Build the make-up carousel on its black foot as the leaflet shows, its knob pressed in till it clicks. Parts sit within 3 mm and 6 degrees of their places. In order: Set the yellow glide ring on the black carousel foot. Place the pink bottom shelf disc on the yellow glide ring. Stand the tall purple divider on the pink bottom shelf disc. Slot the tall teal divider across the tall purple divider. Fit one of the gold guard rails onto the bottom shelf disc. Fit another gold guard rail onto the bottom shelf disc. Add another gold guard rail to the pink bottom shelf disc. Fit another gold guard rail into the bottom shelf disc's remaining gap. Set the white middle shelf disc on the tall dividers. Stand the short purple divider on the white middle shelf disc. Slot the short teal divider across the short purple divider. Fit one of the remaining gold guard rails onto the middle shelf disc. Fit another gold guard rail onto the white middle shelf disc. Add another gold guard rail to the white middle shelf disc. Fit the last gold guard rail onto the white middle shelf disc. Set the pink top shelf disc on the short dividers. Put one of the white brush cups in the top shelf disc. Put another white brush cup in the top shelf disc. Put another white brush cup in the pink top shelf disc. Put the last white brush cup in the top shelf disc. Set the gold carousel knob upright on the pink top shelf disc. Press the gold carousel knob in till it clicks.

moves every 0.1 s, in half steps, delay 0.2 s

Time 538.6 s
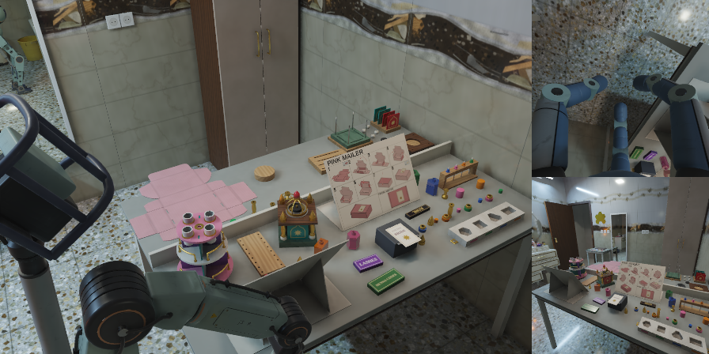C533 R504749398500600500471500596036t500474647i523513647m478513647e437638370

hold
B500500500
B502499500
B505498501
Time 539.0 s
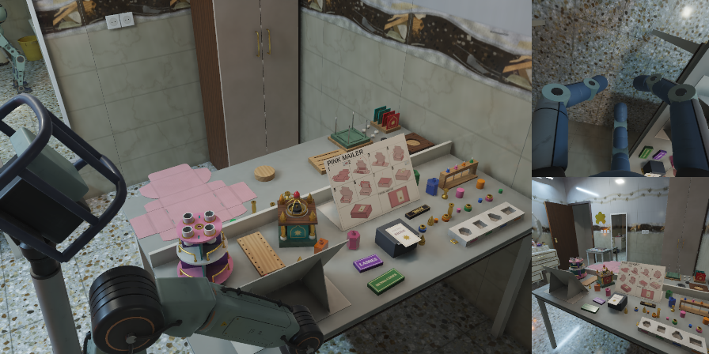C533 R508749394500600500474500597036t500474647i523513647m478513647e440638368

B508497503
B512497504
B516496506
B519495508
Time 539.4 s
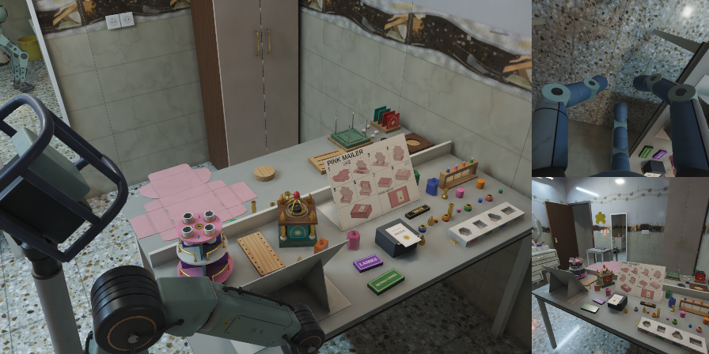C533 R509748394500600500473500596036t500474647i523513647m478513647e442638368

B523494509
B526493510
B529492512
B533491513
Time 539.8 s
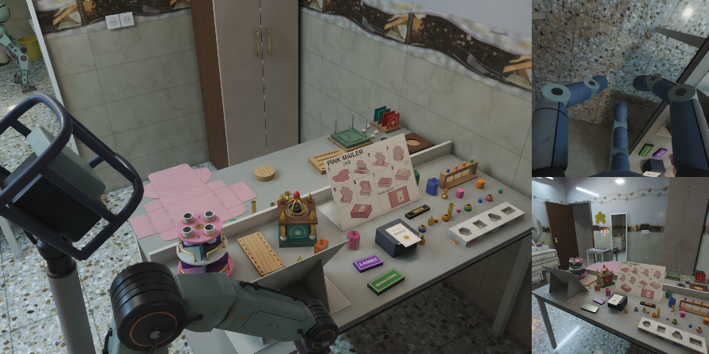C533 R517748397500600500471500596036t500474647i523513647m478513647e450638370

B537490514
B539489515
B543488517
B546488519
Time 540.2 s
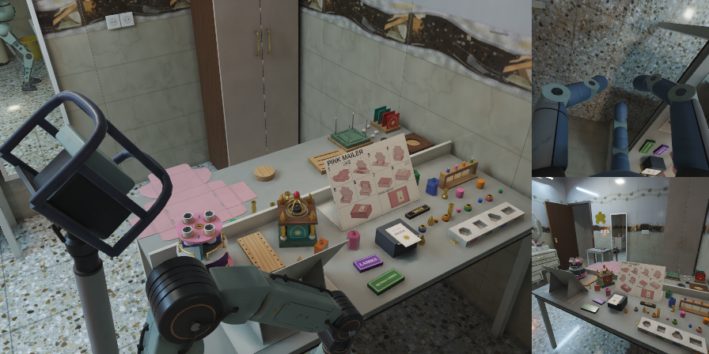C533 R530748402500600500468500595036t500474647i523513647m478513647e465638373

B548488520
B552487521
B554486521
B556485522
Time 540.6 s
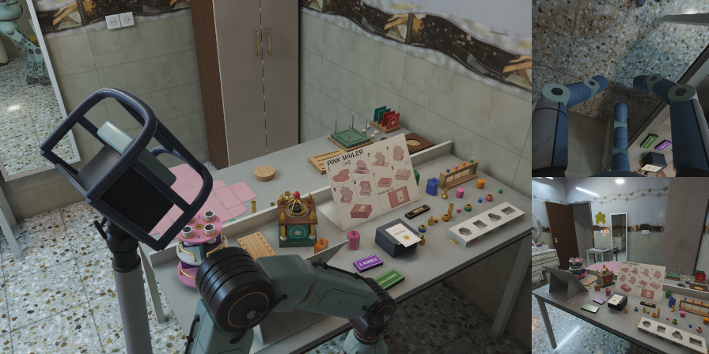C533 R548748411500600500462500593036t500474647i523513647m478513647e485638378

B558485523
B561484524
B562484524
B566483526
